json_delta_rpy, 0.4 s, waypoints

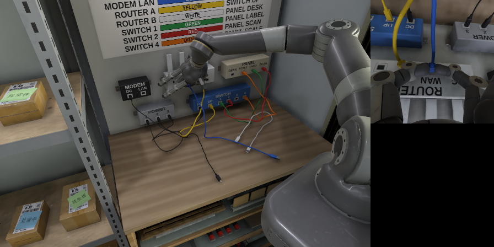R 801 -101 225, 56 -11 -82, 20 98 1, 7, tips 0 -17 157, 30 126 156, 0 14 159, -30 126 155. Base. Camera 2 438 711, 68 -44 -59, -56 -82 -4

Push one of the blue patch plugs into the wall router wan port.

{"arm": {"position": {"x": -2.6, "y": -0.2, "z": -0.1}, "rotation": {"roll": 0.0, "pitch": -0.4, "yaw": 0.5}, "grip": 0.00, "thumb": {"thumb_x": 0.0, "thumb_y": 17.9, "thumb_z": -12.0}, "index": {"index_x": 0.0, "index_y": -0.3, "index_z": 0.5}, "middle": {"middle_x": 0.0, "middle_y": -30.1, "middle_z": -21.8}, "ring": {"ring_x": 0.0, "ring_y": -0.2, "ring_z": 0.6}}, "base": {"forward": 0.6, "left": 0.0, "turn_left": 0.0}}
